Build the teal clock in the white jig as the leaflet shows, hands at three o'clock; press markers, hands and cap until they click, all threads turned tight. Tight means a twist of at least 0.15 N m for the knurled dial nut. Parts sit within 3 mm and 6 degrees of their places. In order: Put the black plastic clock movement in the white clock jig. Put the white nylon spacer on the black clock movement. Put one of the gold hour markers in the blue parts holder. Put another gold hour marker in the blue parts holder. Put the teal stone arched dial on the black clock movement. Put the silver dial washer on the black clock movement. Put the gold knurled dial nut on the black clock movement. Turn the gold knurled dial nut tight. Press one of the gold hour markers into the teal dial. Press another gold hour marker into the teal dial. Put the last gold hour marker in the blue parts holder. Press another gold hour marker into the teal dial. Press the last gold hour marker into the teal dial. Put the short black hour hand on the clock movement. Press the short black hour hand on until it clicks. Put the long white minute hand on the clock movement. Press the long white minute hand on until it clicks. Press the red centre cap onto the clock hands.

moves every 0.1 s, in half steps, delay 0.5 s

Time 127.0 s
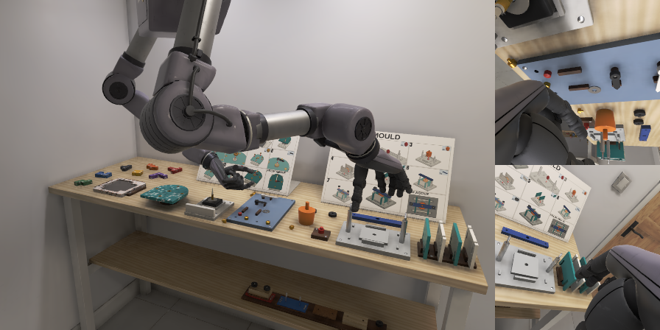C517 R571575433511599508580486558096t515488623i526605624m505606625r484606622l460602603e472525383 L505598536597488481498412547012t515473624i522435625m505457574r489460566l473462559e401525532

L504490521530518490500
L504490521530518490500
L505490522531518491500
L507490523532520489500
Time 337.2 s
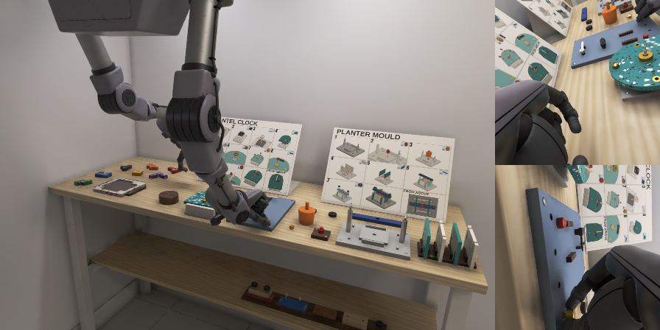C517 R518623506573567510503481598003t515533625i521558626m505544567r488542559l473539554e473532426 L447611585495598481400496504014t515474608i523434609m505456574r489460566l473462559e400533529

Rt501491500i501506500m500499505r500499505l500499504
Rt501492501m500500505r500499505l500499504
Ri500499500m500500504
Rt502495501r500500502
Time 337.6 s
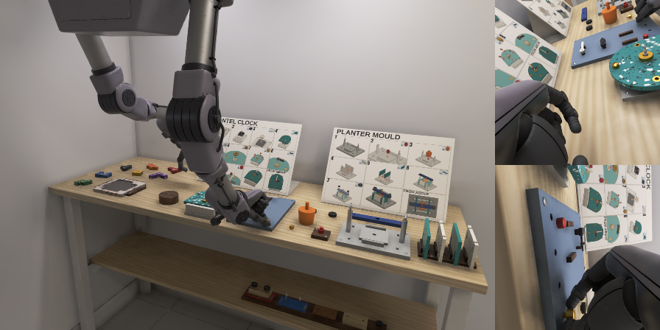C517 R518623506573567510503481598004t514532624i521559626m505544567r488542559l473539554e473532426 L447611585495598481400496504014t515474608i523434609m505456574r489460566l473462559e400533528

Rl500500501
hold
hold
R499486497t503497501
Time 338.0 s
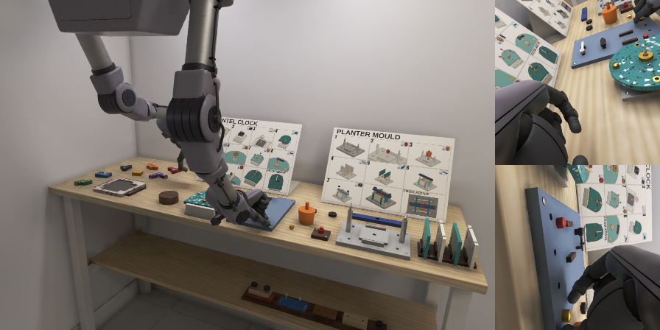C517 R518623506573567510503481598014t514526624i522566626m505543572r489540564l473538558e473532426 L447611585495598481400496504014t515474608i523434609m505456574r489460566l473462559e400533528

R499468497
R501450498t500502500
R502440501t499505500
R500440500
R500454500
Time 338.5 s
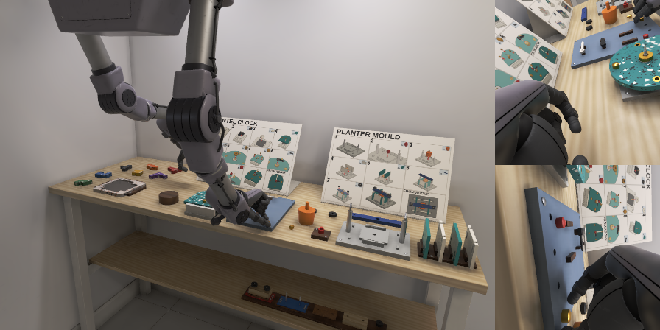C517 R518622506573567510503482598016t515523625i522565626m505544574r489540566l473537559e473531426 L447611585495598481400496504014t515474608i523434609m505456574r489460566l473462559e400533528

R499474502
hold
R500500500
hold
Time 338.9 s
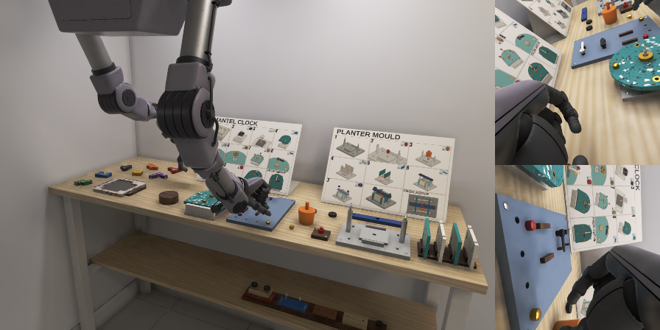C517 R518610505573568510503482598013t516526625i522565626m505544574r489540566l473537559e470527418 L447611585495598481400496504014t515474608i523434609m505456574r489460566l473462559e400533529

hold
B500500507
B500500520
B500500535
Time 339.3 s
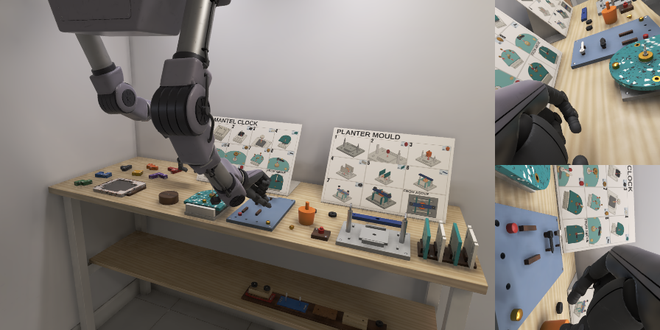C517 R518607505573567510503481598012t516527625i522565626m505544574r489540566l473537559e469526417 L447611585495598481400496504014t515474608i523434609m505456574r489460566l473462559e400533529

B500500548
B500500558
B500500566
B500500571
B501501575
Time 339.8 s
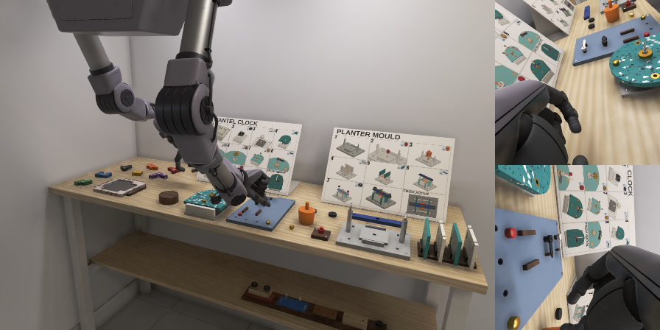C517 R516607510573567514498481598012t516527625i522565626m505544574r489540566l473537559e472526419 L441611586496598481400496498014t515474608i523434609m505456574r489460566l473462559e397533527

B501501573
B500500570
B500500562
B500500553
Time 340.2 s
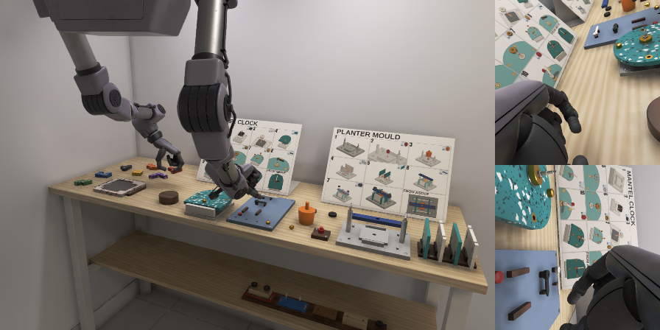C517 R508607527569567528479481596012t516527625i522565626m505544574r489540566l473537559e481526429 L419611587500598481402496479014t515474608i523434609m505456574r489460566l473462559e387533521

B500500541
B500500527
B500500514
hold
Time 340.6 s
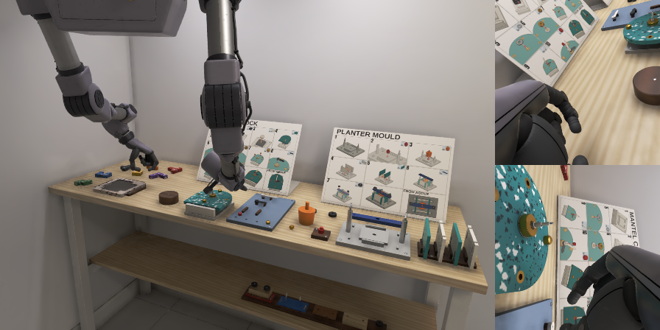C517 R495607543561567541460481590012t516527625i522565626m505544574r489540566l473537559e489526442 L395611583504598481409496459014t515474608i523434609m505456574r489460566l473462559e378533512

hold
hold
hold
R502500497500500493500
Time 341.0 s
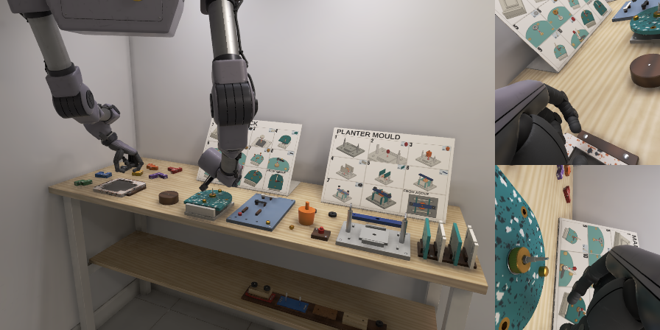C517 R488607550557567547452481586012t516527625i522565626m505544574r489540566l473537559e492526448 L386611580506598482413496451014t515474608i523434609m505456574r489460566l473462559e375533507

R507500492498498485500t499499500i500501500
R510500487496496476500
R514500485494496471500
R513500482493496465500
R515500483491496464500
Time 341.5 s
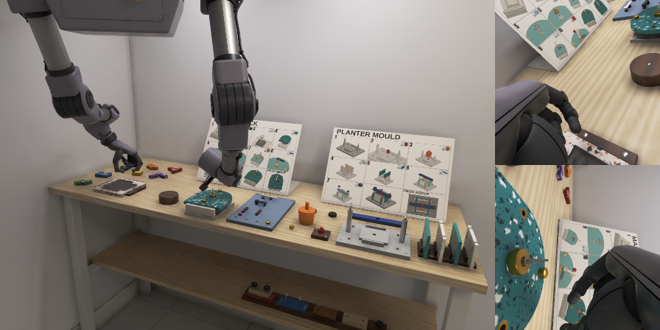C517 R488607549557567547452482586012t516527625i522565626m505544574r489540566l473537559e492526448 L386611580506598481413496451014t515474608i523434609m505456574r489460566l473462559e375533507

R515500483491498464500
R516500481489498463500
R516500481488496465500
R516500481486496466500
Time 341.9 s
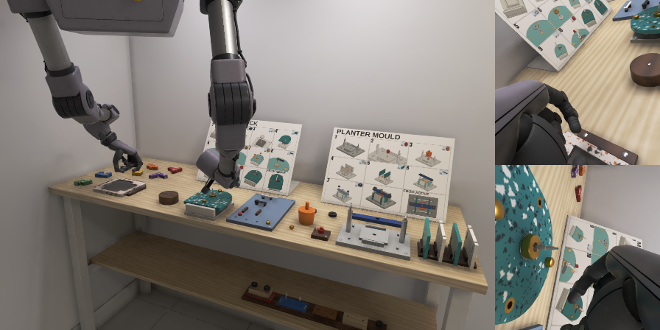C517 R491607547568557546447494585013t515527625i522566626m505544574r489540566l473537559e490526447 L386611580506598481413496451014t515474608i523434609m505456574r489460566l473462559e375533507

R516500484486498466500
R515502483485498467500
R515500483483498466500
R515500483482498468500
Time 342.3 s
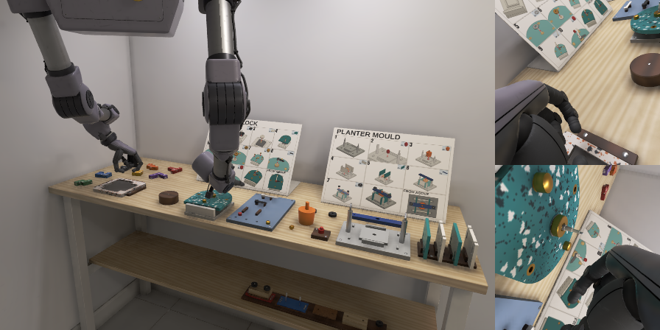C517 R495606542581538545446517582013t515527625i522566626m505544574r489540566l473537559e486526446 L386611580506598481413496451014t515474608i523434609m505456574r489460566l473462559e375533507

R516500484480498467500
R516500484479498469500
R516500484478498470500
R516500481478498470500
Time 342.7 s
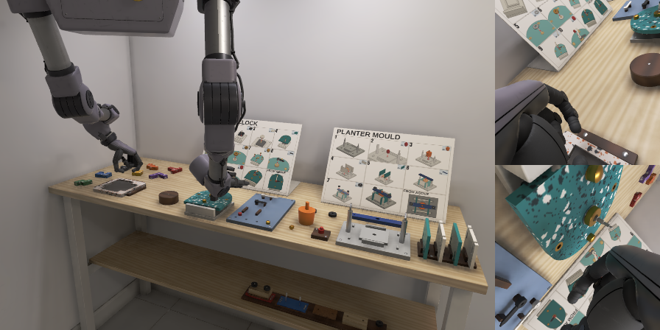C517 R499606539587524543451537579013t515527625i522566626m505544574r489540566l473537559e484526446 L386611580506598481413496451014t515474608i523434609m505456574r489460566l473462559e375533507

R516502481477498472500
R516502481475498471500
R516502484474496473500
R518502483473496475500
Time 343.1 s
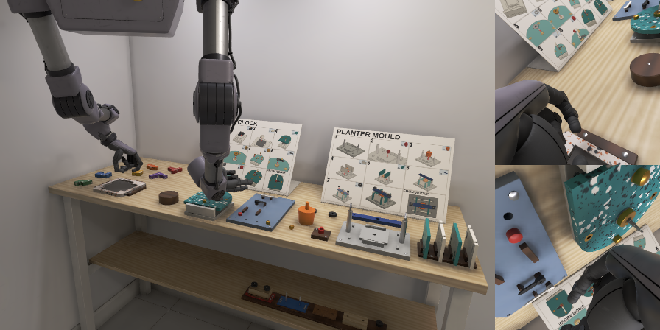C517 R502605535590509543461559570013t515527625i522566626m505544574r489540566l473537559e482526446 L386611580506598481413496451014t515474608i523434609m505456574r489460566l473462559e375533507

R518502483473496475500
R518502483472498476500
R516500484471498478500
R515500483469496477500
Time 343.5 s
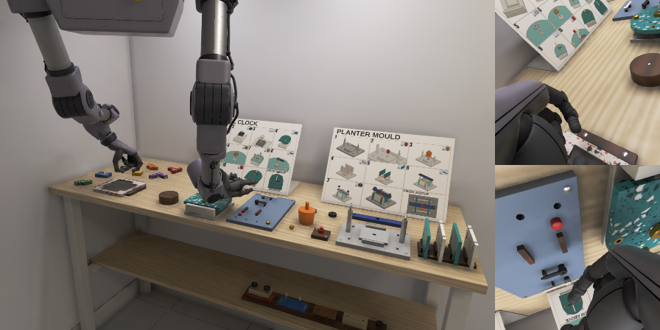C517 R506605532590497544474578557013t515527625i522566626m505544574r489540566l473537559e480526447 L386611580506598481413496451014t515474608i523434609m505456574r489460566l473462559e375533507

R516502481468494479500
R516504481470496480500
R518504483469496481500
R516504484468494483500
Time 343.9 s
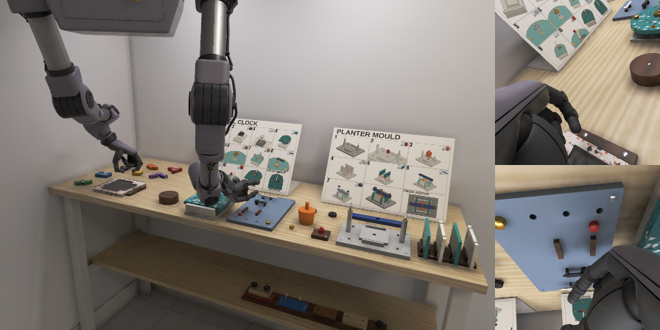C517 R510605528587491548488591539013t515527625i522566626m505544574r489540566l473537559e480526447 L386611580506598481413496451014t515474608i523434609m505456574r489460566l473462559e375533507

R516504484468494483500
R518504483466494482500
R515502483467494485500
R515502483466494487500
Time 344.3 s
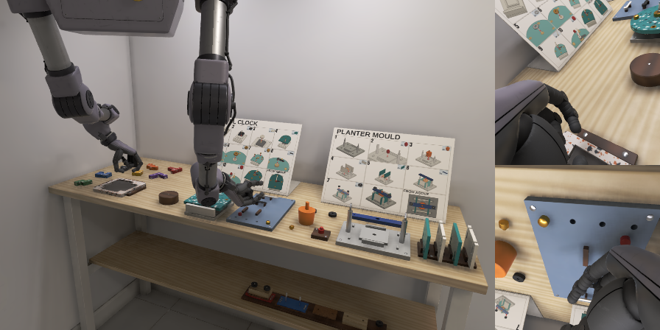C517 R513605524584488554503599517013t515527625i522566626m505544574r489540566l473537559e479526447 L386611580506598481413496451014t515474608i523434609m505456574r489460566l473462559e375533507

R516504484465494488500
R516504484465494488500
R516502484465494488500
R515502483464492490500
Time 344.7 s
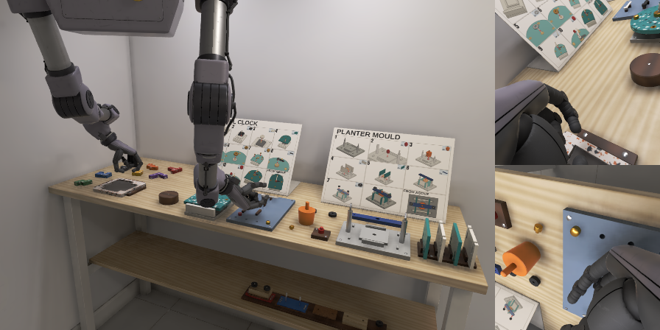C517 R516606521579492560515599493013t515527625i522566626m505544574r489540566l473537559e479526446 L386611580506598481413496451014t515474608i523434609m505456574r489460566l473462559e375533507

R515502486465492493500
R515500486465492493500
R515500486464492494500
R515502486463490496500
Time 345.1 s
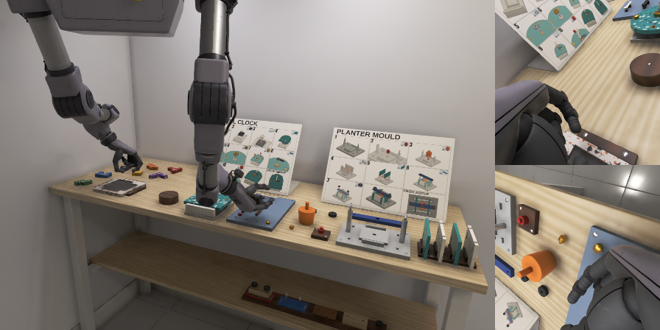C517 R520607518576502565525592469013t515527625i522566626m505544574r489540566l473537559e480526446 L386611580506598481413496451014t515474608i523434609m505456574r489460566l473462559e375533507

R515504486464490497500
R515508486464490497500
R515510486464490497500
R517512487465490500500
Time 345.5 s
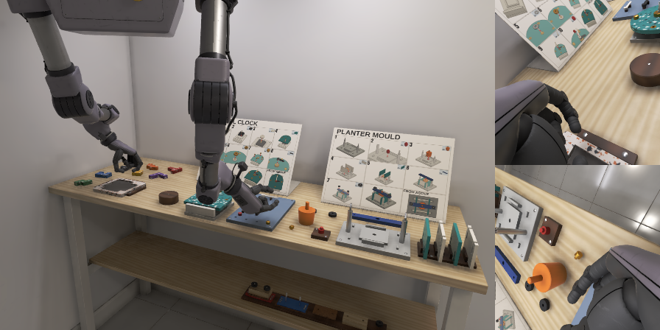C517 R523608515572515568532579448013t515527625i522566626m505544574r489540566l473537559e480525445 L386611580506598481413496451014t515474608i523434609m505456574r489460566l473462559e375533507

R517516487464490502500
R514518488464490502500
R514518488466490503500
R516518489465490504500
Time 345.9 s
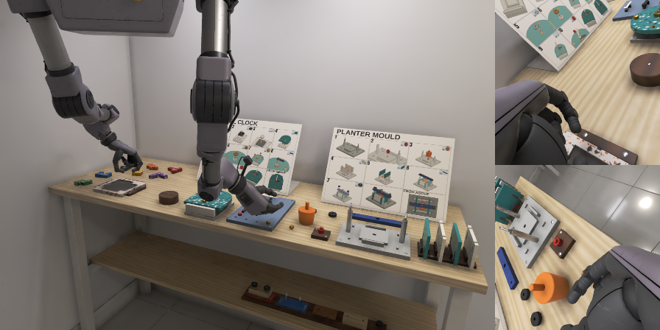C517 R526610511567532567539562431013t515527625i522566626m505544574r489540566l473537559e482525444 L386611580506598481413496451014t515474608i523434609m505456574r489460566l473462559e375533507

R516518489465490504500
R515518490466488505500
R513518489468488506500
R515516490470490508500
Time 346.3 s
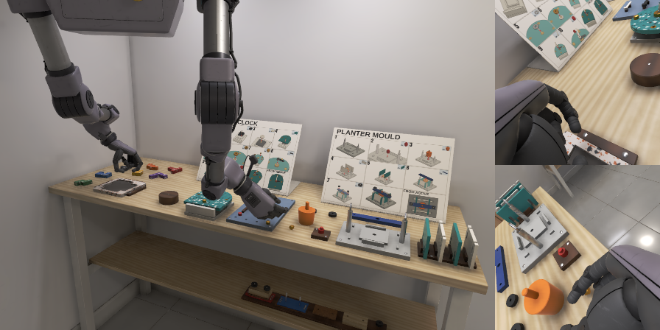C517 R529614508561550561545542421013t515527625i522566626m505544574r489540566l473537559e484526446 L386611580506598481413496451014t515474608i523434609m505456574r489460566l473462559e375533507

R511514493477494507500
R508510495483494506500
hold
hold
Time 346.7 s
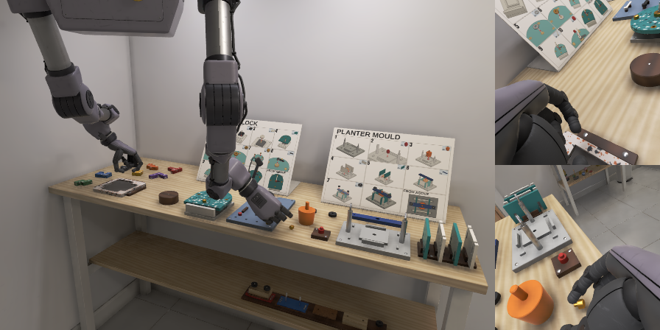C517 R532619506554567551551523417013t515527625i522566626m505544574r489540566l473537559e487527448 L386611580506598481413496451014t515474608i523434609m505456574r489460566l473462559e375533507

R500500500
hold
R501502498
R505508491500502500500
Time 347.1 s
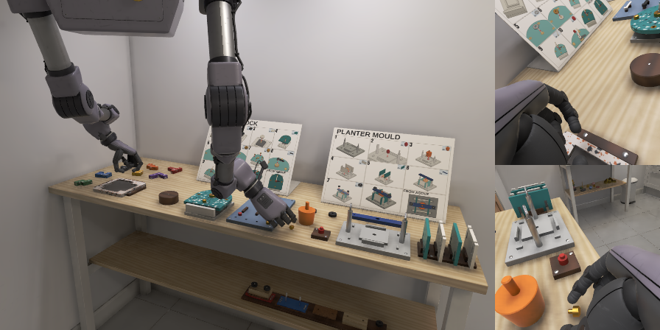C517 R534622504548577543555512417013t515527625i522566626m505544574r489540566l473537559e488528450 L386611580506598481413496451014t515474608i523434609m505456574r489460566l473462559e375533507

R509516485
R508518484500502500500
R504518489
R502516497
R500514500
R500508500
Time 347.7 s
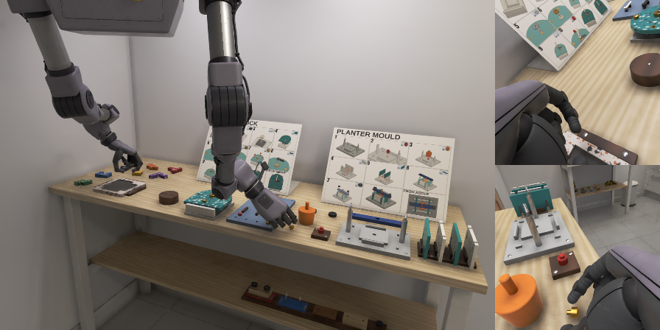C517 R535623503548577542554512417013t515527625i522566626m505544574r489540566l473537559e489528450 L386611580506598481413496451014t515474608i523434609m505456574r489460566l473462559e375533507

hold
hold
Rt500504500i500498500
Rt500507500i500495500
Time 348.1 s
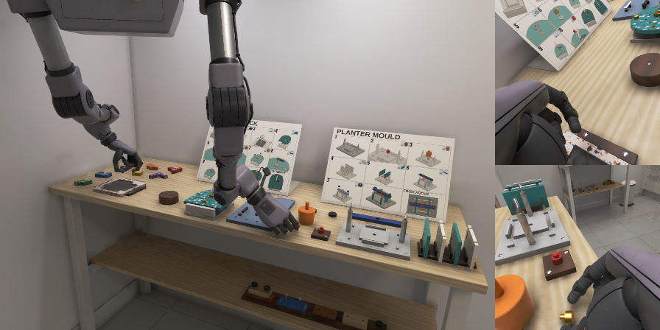C517 R536627501549576542553512416013t515527625i522566626m505544574r489540566l473537559e489529452 L386611580506598481413496451014t515474608i523434609m505456574r489460566l473462559e375533507

Ri500494500
Rt499508499i499494500
Rt499508499i499494500
Rt499508499i500494500
Rt499508499i500493499
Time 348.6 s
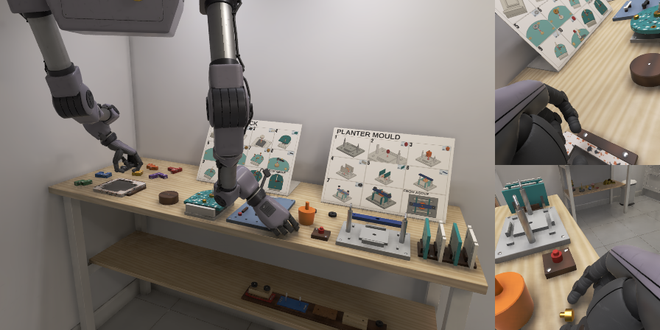C517 R536627501549576542553512416012t516528625i522565626m505544574r489540566l473537559e489529452 L386611580506598481413496451014t515474608i523434609m505456574r489460566l473462559e375533507

Rt499506498i500495498
Rt499510496i499492496m500500497r500500498l500500498
Rt499512496i499492496r500500497
Ri499492497m500500497l500500497
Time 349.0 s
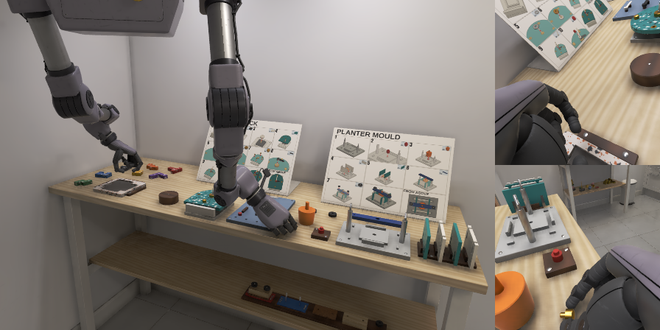C517 R536627501549576543553513416004t516532626i521557627m505544574r489540566l473537559e489529452 L386611580506598481413496451014t515474608i523434609m505456574r489460566l473462559e375533507

Rm500500497r500500497
Rt500512497m500500497r500500497l500500498
Rm500500497l500500498
Rm500500497r500500497l500500498
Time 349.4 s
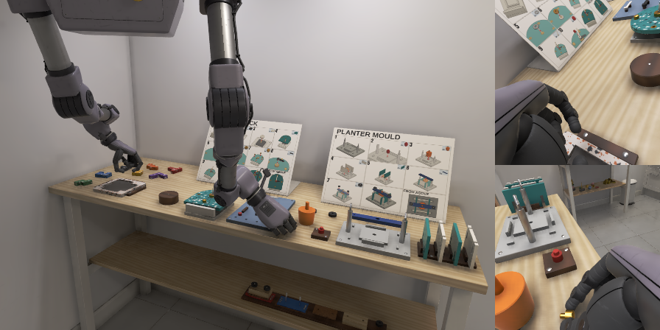C517 R536627501549576543553513416003t516532625i521556625m505544572r489540564l473537558e489529452 L386611580506598481413496451014t515474608i523434609m505456574r489460566l473462559e375533507

hold
R500492496m500500497r500501497l500501498
R499480497
R498470499504504498500t502510497m500500497r500501498l500501498
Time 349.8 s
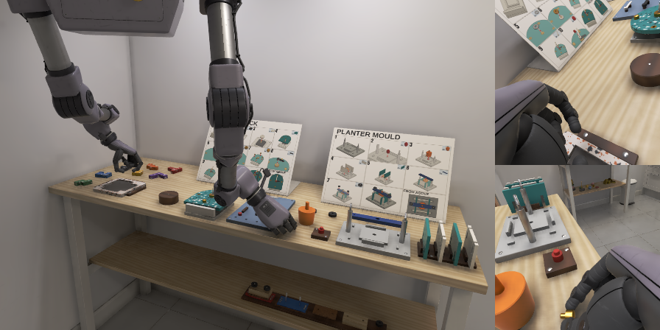C517 R536627501549576543553513416002t516533625i521556625m505544567r489540560l473537555e489529452 L386611580506598481413496451014t515474608i523434609m505456574r489460566l473462559e375533507

R495468501510508495500t503507498i500494498m500501499r500501500l500501499
R490474501519512492500t503506498i500495498m500500501r500500501l500501500
R487482502527514490500m500500503r500500502l500500501
R487484502531516488500m500500503r500499502l500500502
R487486502532518489500
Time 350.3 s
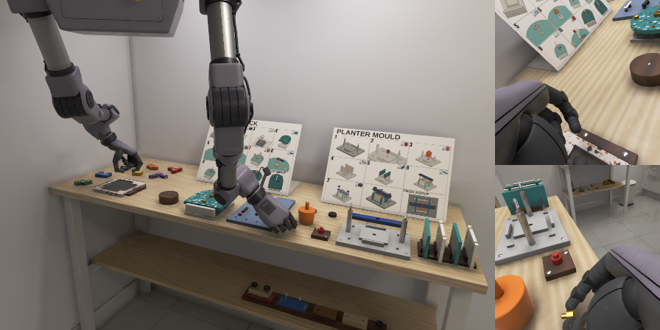C517 R536623501549576543552513416001t514534625i521556626m505544564r488541557l473538553e489527449 L386611580506598481413496451014t515474608i523434609m505456574r489460566l473462559e375533507

R486488503534518490500
R486486503534516490500
R486486503533516492500
R486486503533516492500
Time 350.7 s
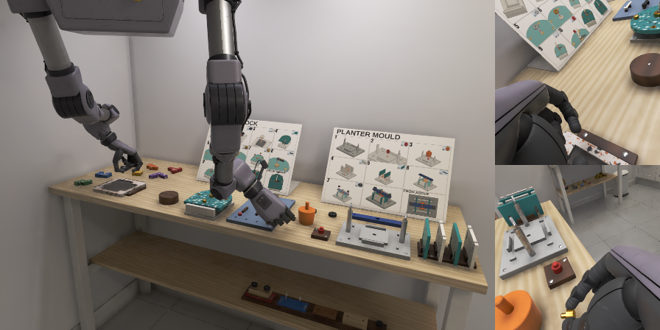C517 R534619501557566548546523414002t515534625i521557626m505544566r488542558l473539553e487526446 L386611580506598481413496451014t515474608i523434609m505456574r489460566l473462559e375533507

R485486505534516495500
R486486503534514495500
R486486503534514495500
R486488503535516496500
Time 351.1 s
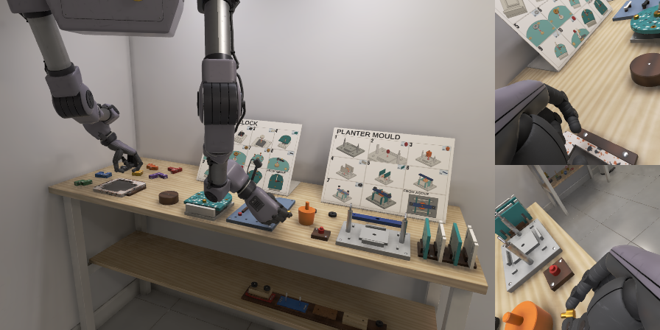C517 R532615502569548554537541417002t515534624i521557626m505544567r488541559l473539554e484526446 L386611580506598481413496451014t515474608i523434609m505456574r489460566l473462559e375533507

R487490506535516496500
R487494506534514497500
R487496506534512497500
R488496504534512497500
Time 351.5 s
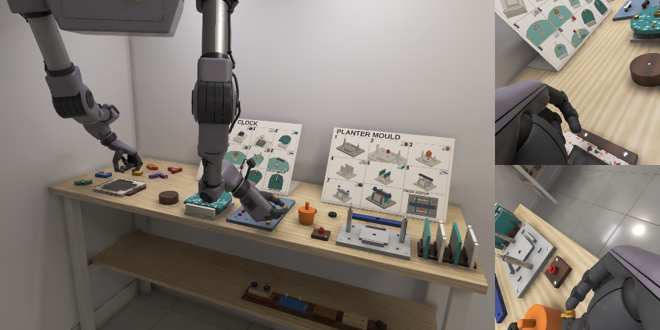C517 R529611503577531556530559425002t515534624i521557626m505544567r488541559l473539554e481525445 L386611580506598481413496451014t515474608i523434609m505456574r489460566l473462559e375533507

R488498504535514500500
R487500506537514501500
R487502506537512501500
R487502506534512502500
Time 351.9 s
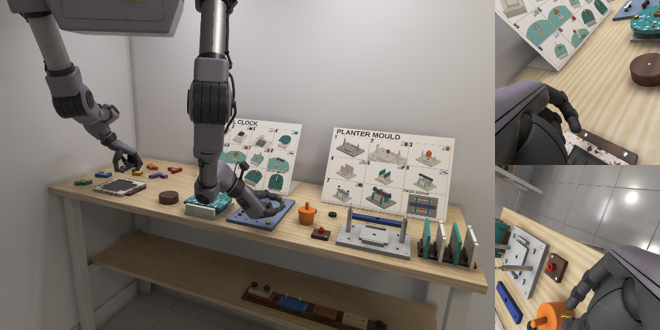C517 R526609504584515552524576440002t515534624i521557626m505544567r488541559l473539554e479525445 L386611580506598481413496451014t515474608i523434609m505456574r489460566l473462559e375533507

R487502506536512503500
R487502506537512504500
R490502505535512504500
R489500507535512504500
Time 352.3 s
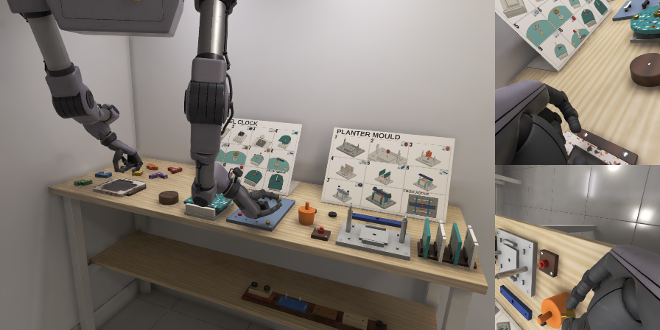C517 R524608505589501546519590460002t515534624i521557626m505544567r488541559l473539554e477526446 L386611580505598481413496451014t515474608i523434609m505456574r489460566l473462559e375533507

R487502506536512506500
R487504506535510507500
R487502506535510507500
R489500507535510507500
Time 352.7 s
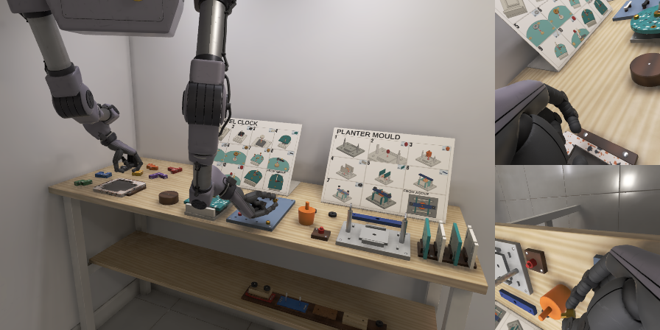C517 R521608506593492536514598484002t515534624i521557626m505544567r488541559l473539554e476527447 L386611580506598481413496451014t515474608i523434609m505456574r489460566l473462559e375533507

R487502506534510509500
R487502506536510510500
R487502506535510512500
R490504505535508512500
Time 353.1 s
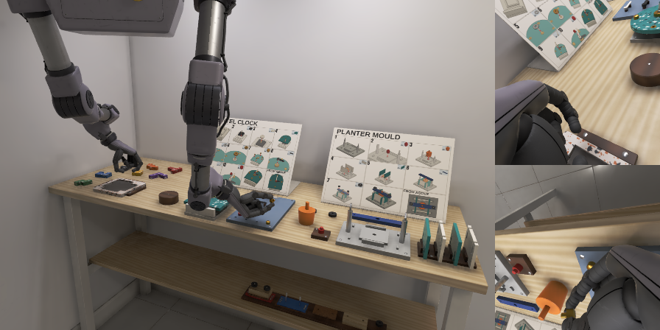C517 R519608507596488526509599509002t515534624i521557626m505544567r488541559l473539554e475527448 L386611580506598481413496451014t515474608i523434609m505456574r489460566l473462559e375533507

R490504505535508512500
R489506507534508513500
R487506506534508513500
R488506504534510513500
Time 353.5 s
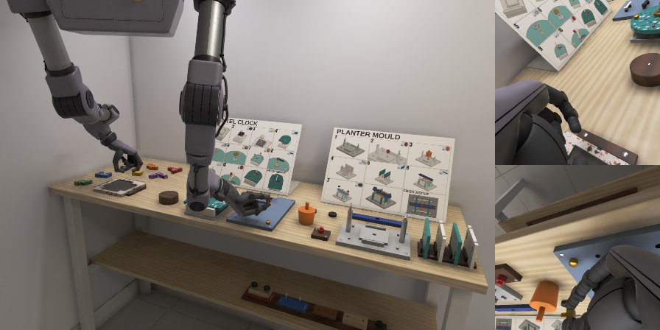C517 R516609508598490515505594535002t515534624i521557626m505544567r488541559l473539554e475527448 L386611580506598481413496451014t515474608i523434609m505456574r489460566l473462559e375533507

R490506505533510515500
R489506507534508518500
R488504504532506517500
R488504504532508517500
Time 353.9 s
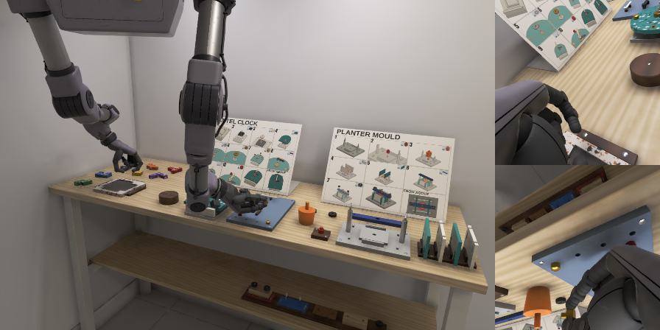C517 R513610509600497506499582558002t515534624i521557626m505544567r488541559l473539554e475527447 L386611580506598481413496451014t515474608i523434609m505456574r489460566l473462559e375533507

R490506505532508517500
R490506505533508520500
R489504503532508521500
R489504503530506520500
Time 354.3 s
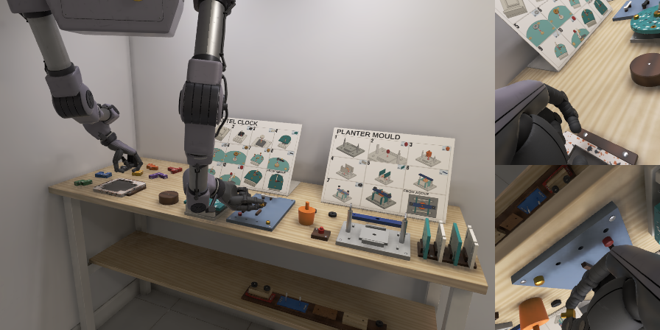C517 R511612510600508500495564576002t515534624i521557626m505544567r488541559l473539554e475526446 L386611580506598481413496451014t515474608i523434609m505456574r489460566l473462559e375533507

R488504504532506521500
R490504505531508523500
R491506504529508522500
R489506503529508522500
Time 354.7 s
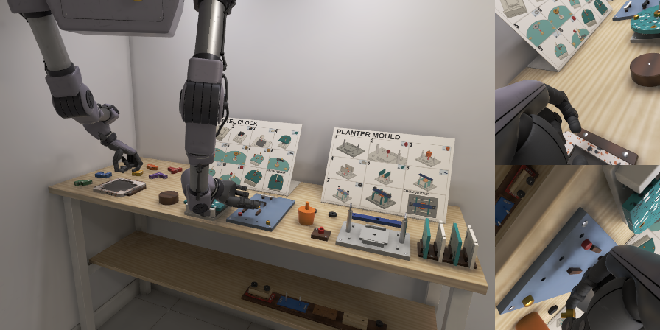C517 R508613511598522497493544590002t515534624i521557626m505544567r488541559l473539554e476525445 L386611580506598481413496451014t515474608i523434609m505456574r489460566l473462559e375533507

R489504503528506524500
R491504504527506525500
R492506502527506525500
R492506502527508525500
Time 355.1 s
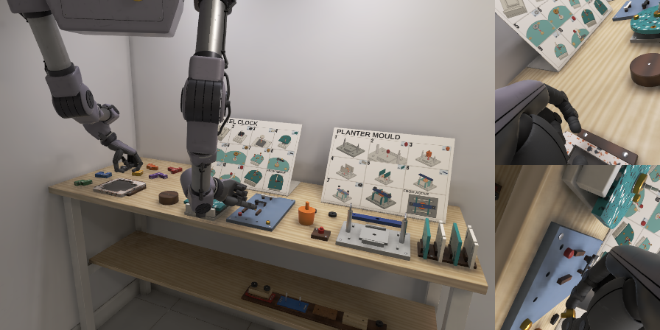C517 R506615512592538499493521598002t515534624i521557626m505544567r488541559l473539554e477525444 L386611580506598481413496451014t515474608i523434609m505456574r489460566l473462559e375533507

R492506502525506524500
R492508502522506522500
R495516501514504515500
R497520501508502510500
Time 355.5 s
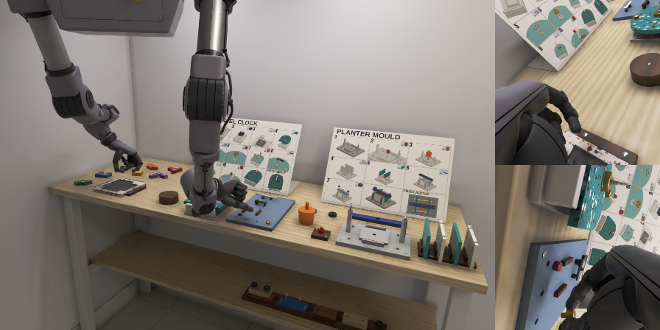C517 R503617513584554503496499600002t515534624i521557626m505544567r488541559l473539554e479523442 L386611580506598481413496451014t515474608i523434609m505456574r489460566l473462559e375533507

R499514502
R500504500
hold
hold
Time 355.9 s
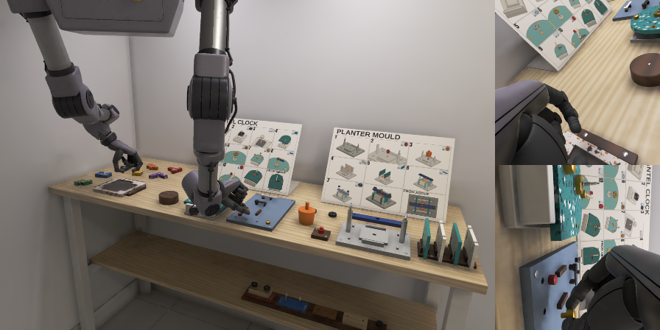C517 R501619513574566510503482598002t515534624i521557626m505544567r488541559l473539554e480524442 L386611580506598481413496451014t515474608i523434609m505456574r489460566l473462559e375533507

R499504497504500498500
R499508497509500496500
R498508499
R500508500504500498500
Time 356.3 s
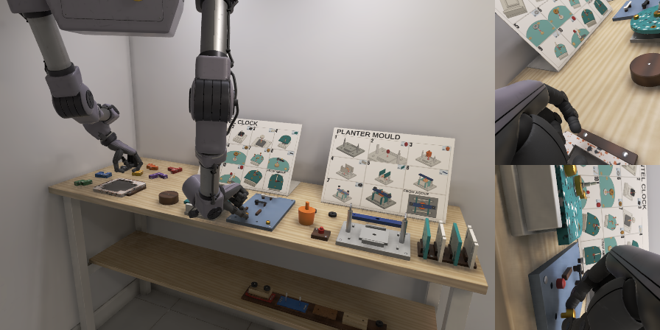C517 R501621513572568511504480598002t515534624i521557626m505544567r488541559l473539554e481524443 L386611580506598481413496451014t515474608i523434609m505456574r489460566l473462559e375533507

R500508500503500499500
R500506500
hold
Rt503506499i499493498m500500501r500500501
